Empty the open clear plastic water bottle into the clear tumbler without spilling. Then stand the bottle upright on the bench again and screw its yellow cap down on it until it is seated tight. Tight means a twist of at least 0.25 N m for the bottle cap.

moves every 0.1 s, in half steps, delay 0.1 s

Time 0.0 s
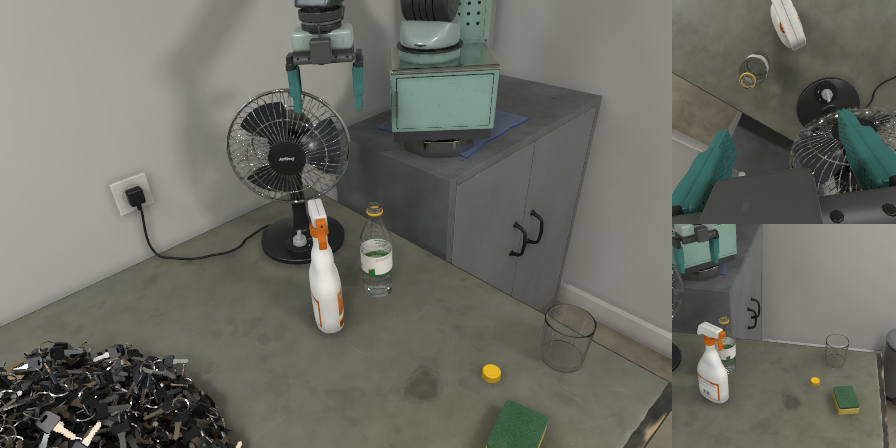C534 R491579458500600500400500508094e526483522

hold
R507512500493502502500
R516532502486506505500
R529556504476512509500
R536574505468516513489
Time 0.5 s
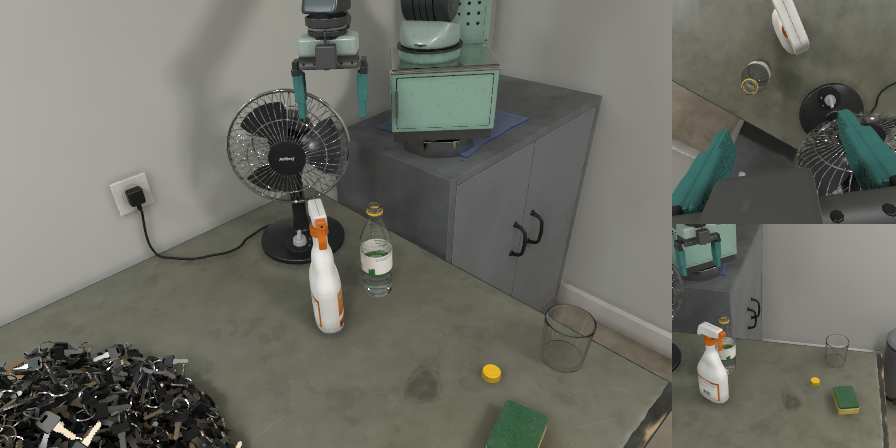C534 R494585458496600491401498513094e528481523

R544586508461518516500
R547588507458518516500
R546588509456520515500
R546590509456520515500
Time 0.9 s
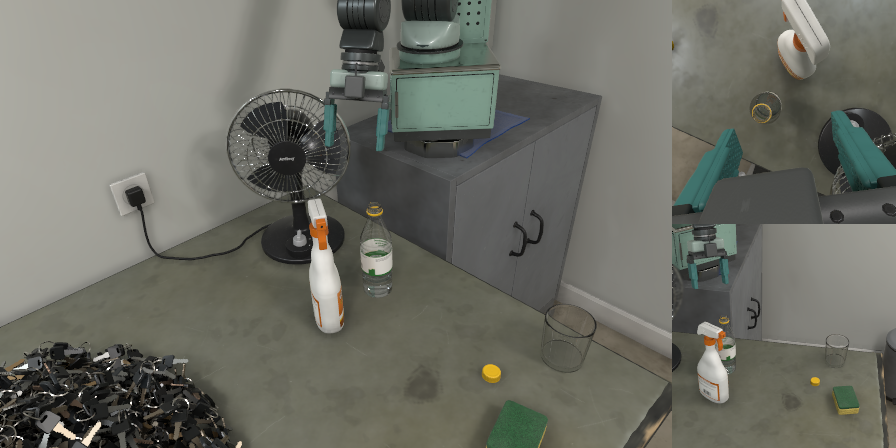C534 R504604460483592464404493527083e532481521

R542586511458520516500
R539584514458518516500
R532586517457520518500
R528592519455520517500
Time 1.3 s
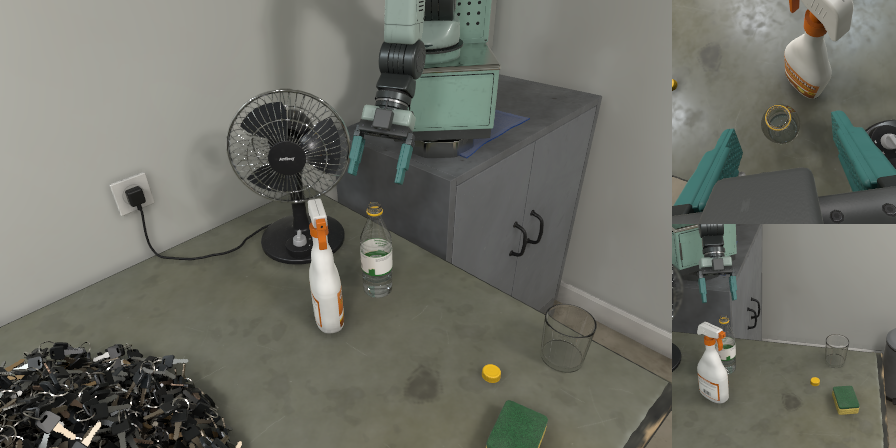C534 R512622463467575443410493543083e535497503

R520588513457518518500
R514584505458518516500
R508574499462516514500
R502558494472512511500e506626459
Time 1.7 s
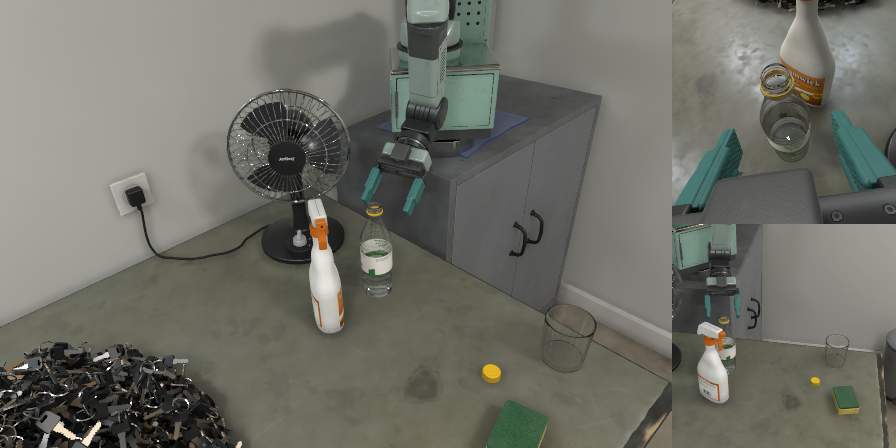C534 R515639465452553430417498556083e538530484

R499534494482508507500
R500514497
R500502500497500500500
hold
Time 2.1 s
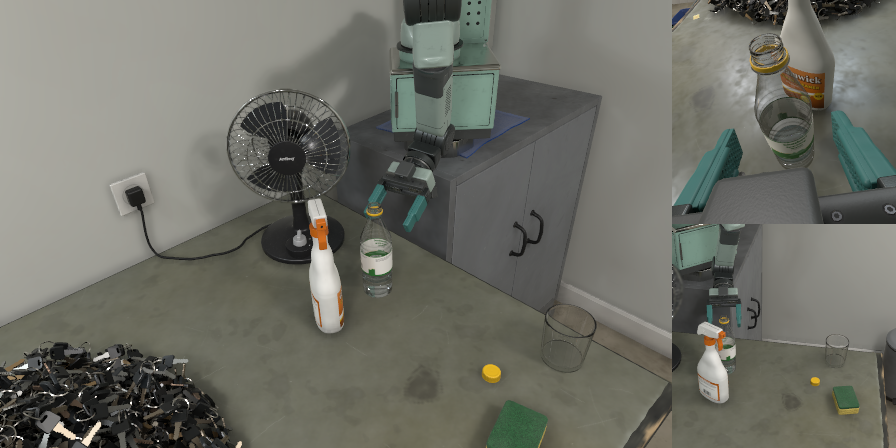C534 R515644464448546428419500558083e538540482

hold
R495510494
R491526486
R482544477
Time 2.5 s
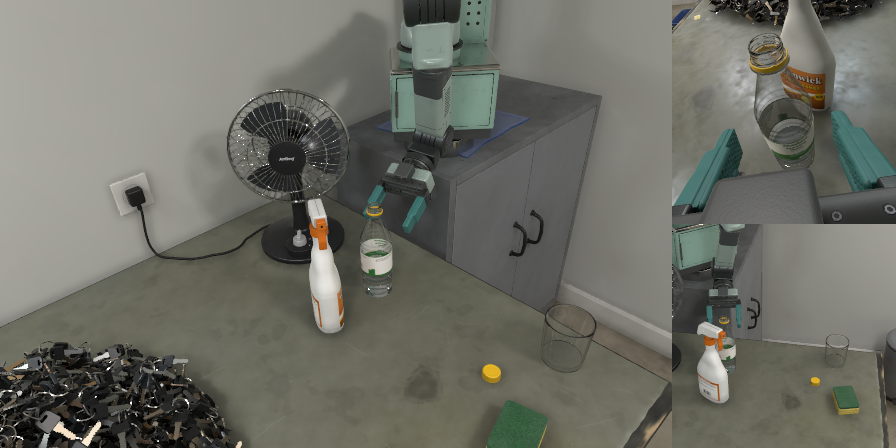C534 R514646463448545428419500558083e538542481

R477558468
R472560461
R469554457
R472536461
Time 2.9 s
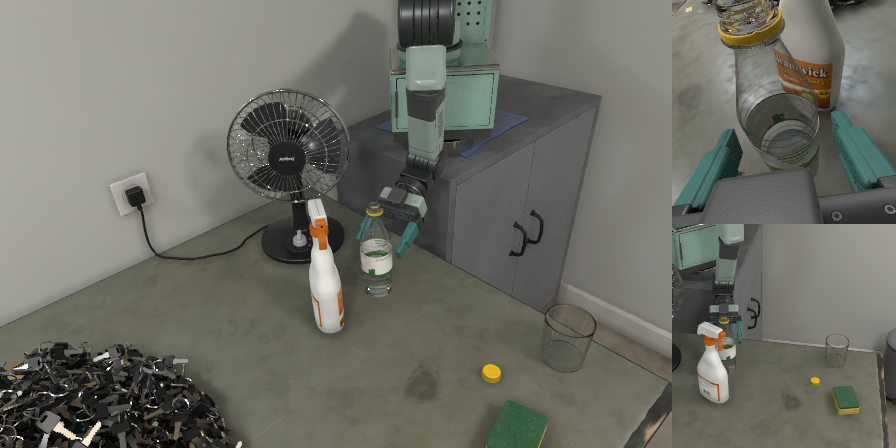C534 R508658455448545428419500558083e535552481

R475522466500500500494
R484512478
R493504490500500500494
R500500497500500500494
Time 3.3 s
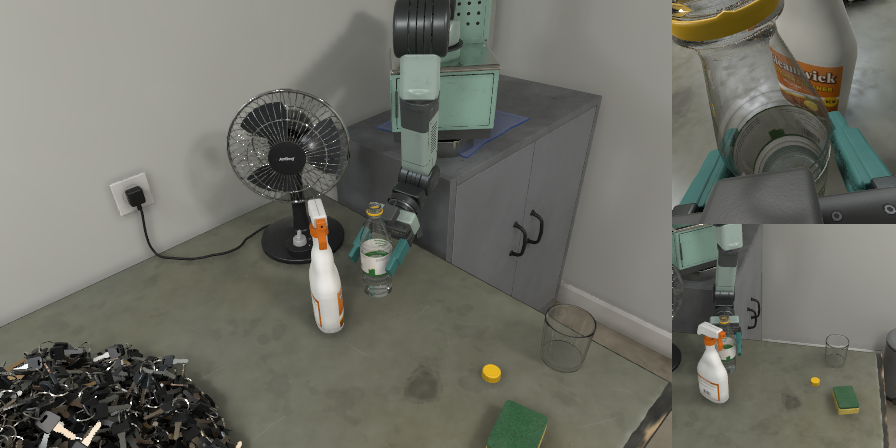C534 R505661451448545428419500558073e534554481

R500498500500500500494
R500498500500500500494
R500500500500500500494
hold
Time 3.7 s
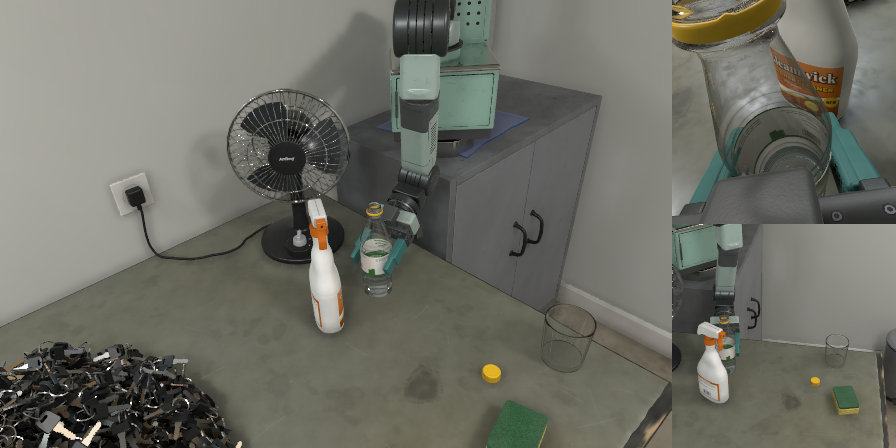C534 R505661450448545428419500558065e534554481

R500500500500500500494
hold
R500500500500500500494
R507488498502500504500
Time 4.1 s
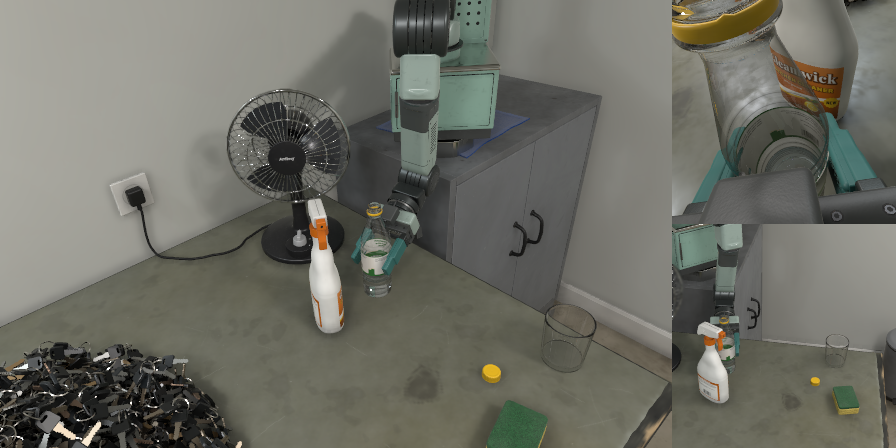C534 R505661450448545428419500558062e534554481

R515470494506498509504
R534470478510494517500
R554490465516492529500
R567506450520490540504
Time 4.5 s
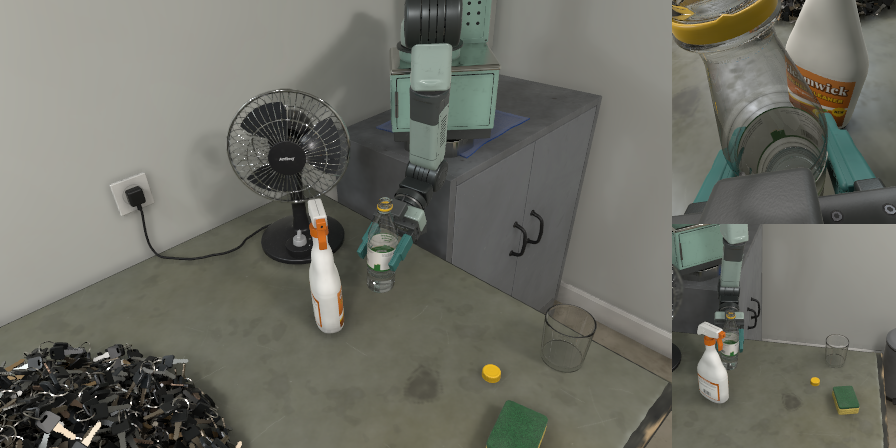C534 R511657446445544429418486555061e543550480

R569510444522490544500
R567504437522488541500e584522501
R565498436522488541500e572520504
R566496432522488541500
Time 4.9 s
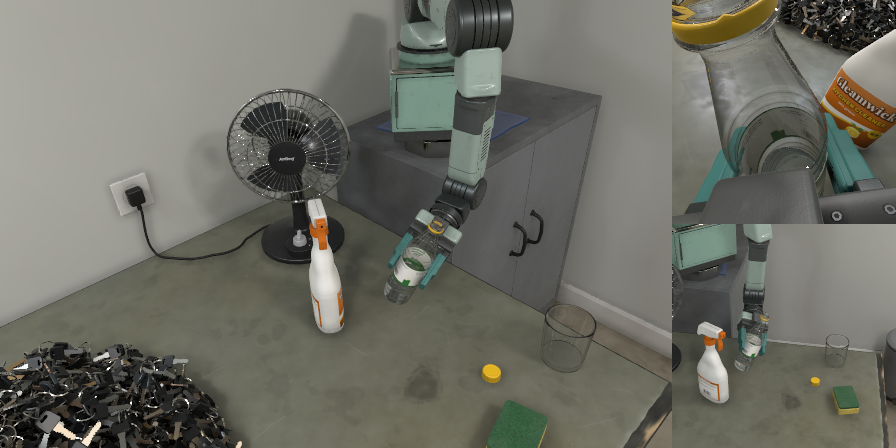C534 R525658434438536430423454544061e561555479

R567496433523488542500
R567496433523488542500
R567496433522488544500
R566498435521488543500
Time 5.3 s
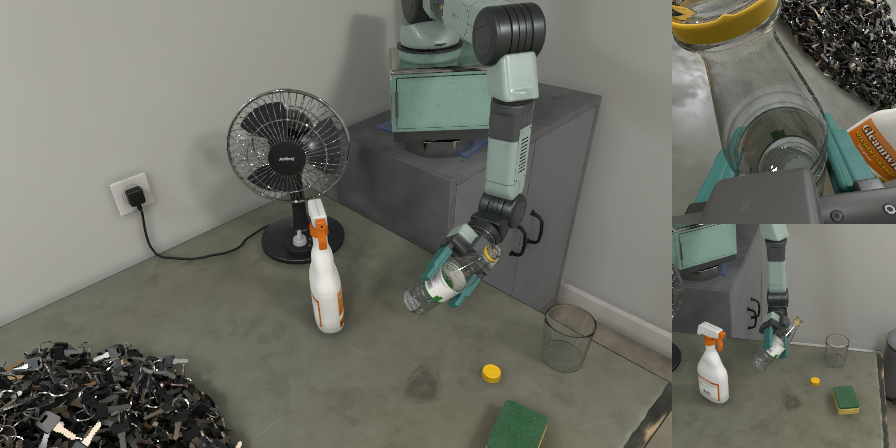C534 R539657420434528430439427529061e575562482

R561496438520488540500
R553496445519490534500
R540498460515492526500
R525498476508496516500
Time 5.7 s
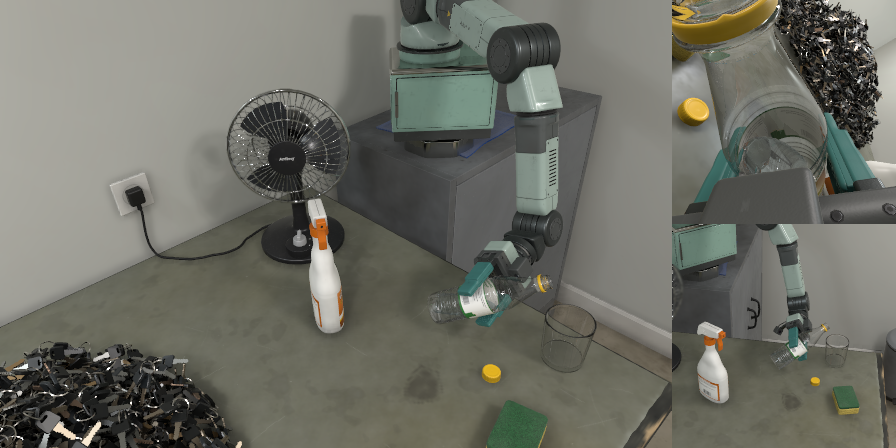C534 R550657409433521429457411515061e581571485

hold
R502498497500500503500
R500500500
hold
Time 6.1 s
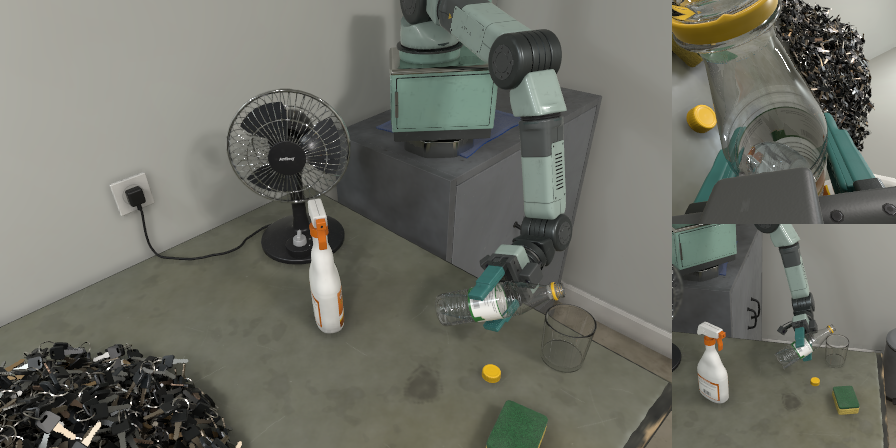C534 R551657408432519429460409514061e582573486

R499498502502498507500
R494494501507500518500
R493490502510500527500
R493488502510500530500
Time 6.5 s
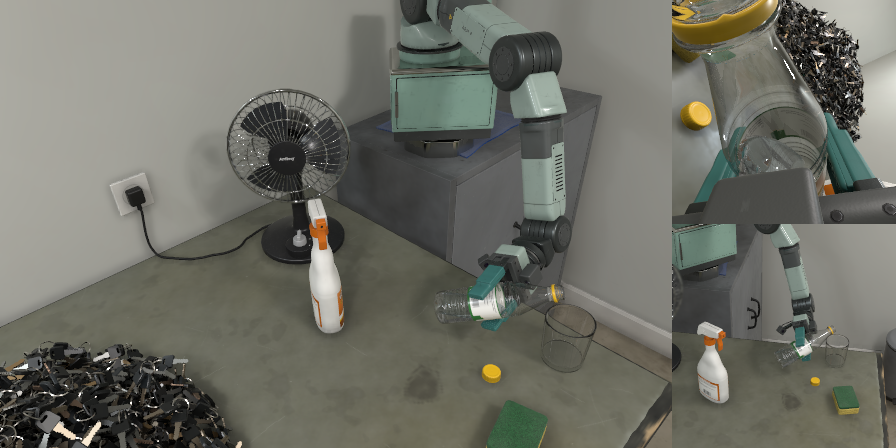C534 R550656408431515429470405510061e583575486

R496486502510500530500
R497484500510500530500
R500482500506500525500
R500486500505500516500
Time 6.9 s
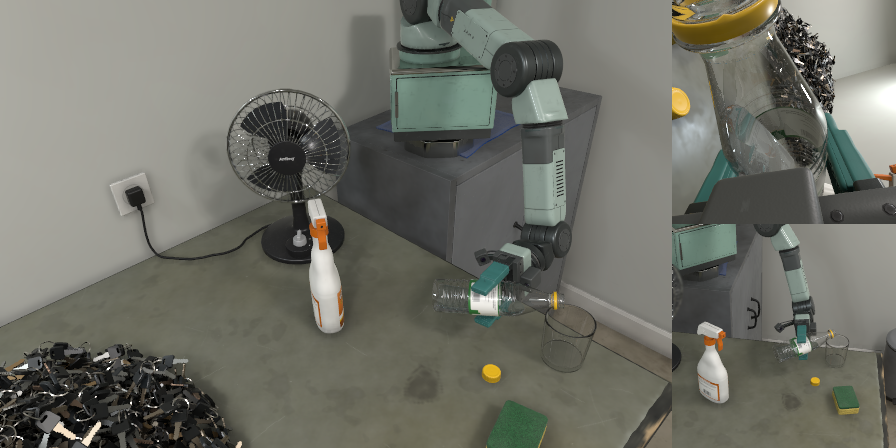C534 R550652408429505430490401504061e584578488

R502490501505500514500
R501490498504500511500
R501490498504500511500
R501490498503500510500
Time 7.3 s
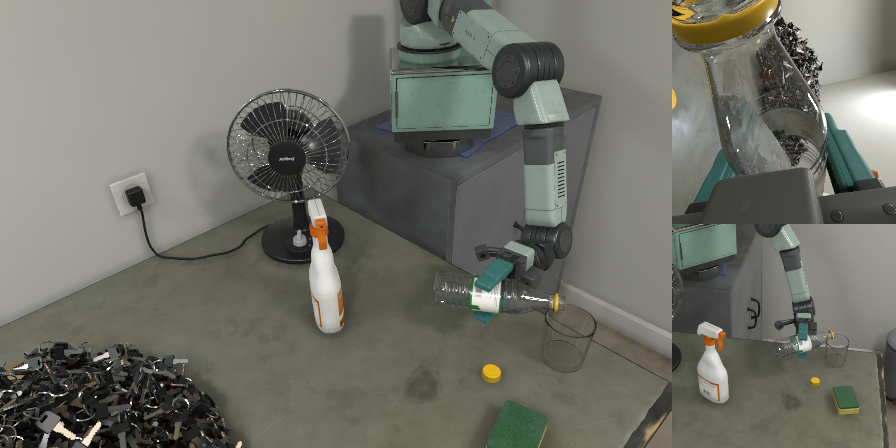C534 R550650408429501430498400500061e585578488

R503490500503500512500
R503490500503500512500
R501490498504500511500
R501490498503500510500
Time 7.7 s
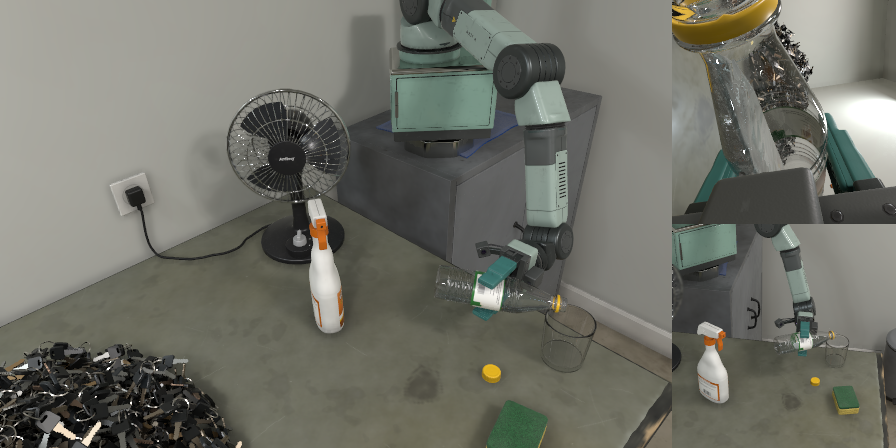C534 R551649408429497430506400498061e586579488

R503490500504500511500
R504492501504500511500
R503490500504500511500
R504490498502500511500
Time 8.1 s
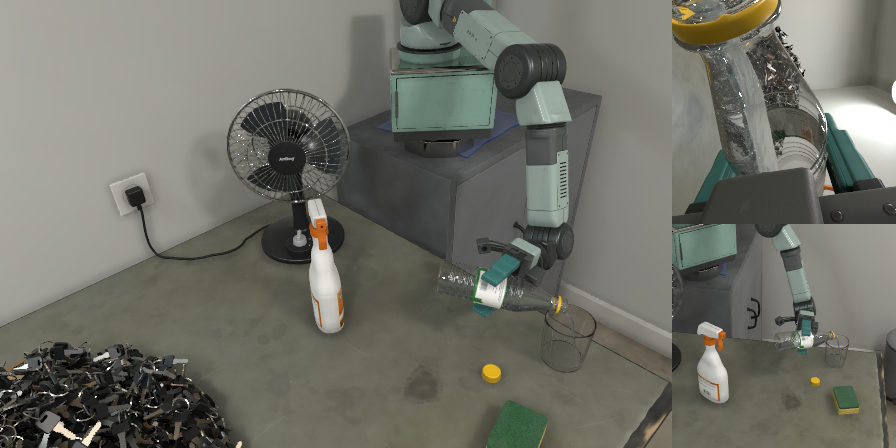C534 R551647408429494430514401495061e587579489

R504488498502500511500
R504488498504500511500
R504488498504500511500
R506488499504500511500
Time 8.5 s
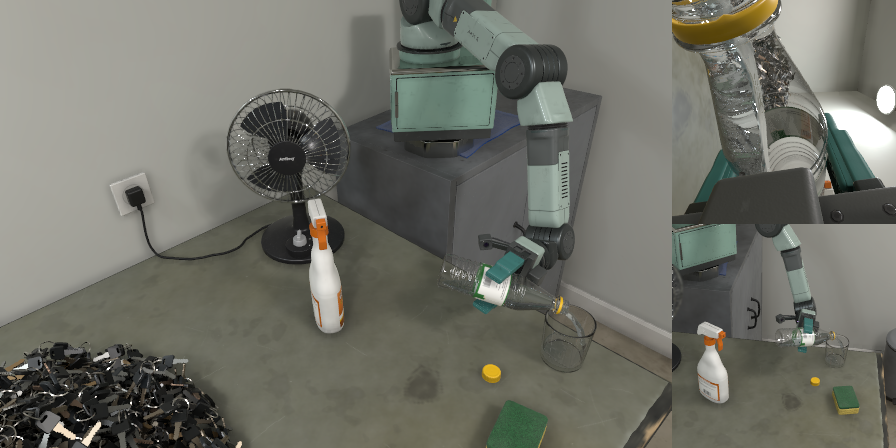C534 R552644408430490430522403492061e587580489

R506490499503500510500
R507488498503500510500
R505488496503500512500
R507488498503500512500
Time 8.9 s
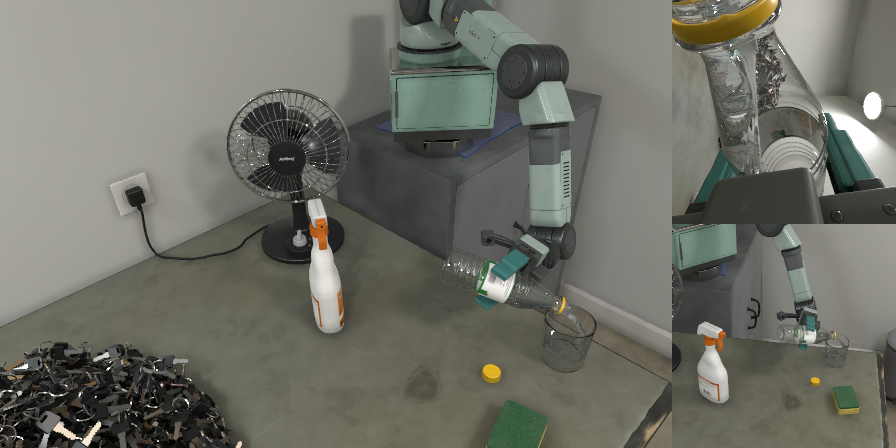C534 R553642407431487429528405490061e588580490

R507490498504500511500
R507490498504500511500
R507486498505500514500
R510484497505500516500
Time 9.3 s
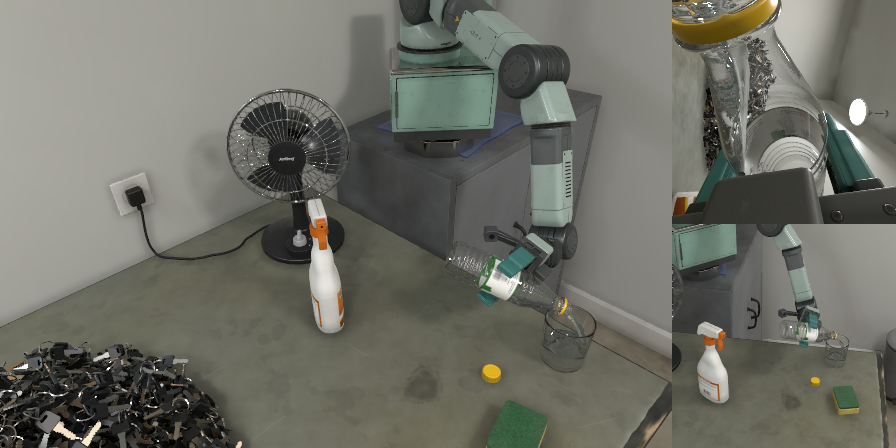C534 R555640407432482429538408487061e589580490

R514482495505500516500
R514484495506500519500
R514484495506500519500
R514486495507500518500
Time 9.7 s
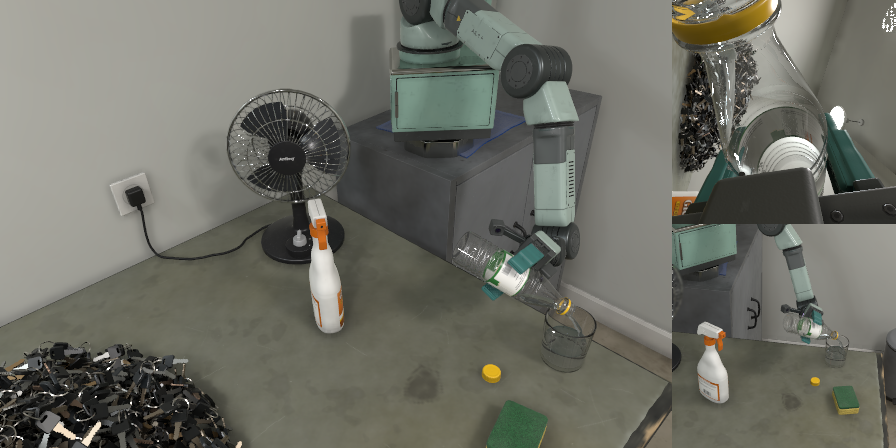C534 R557636406435476428549415483061e591581491

R512488497505500514500
hold
hold
hold
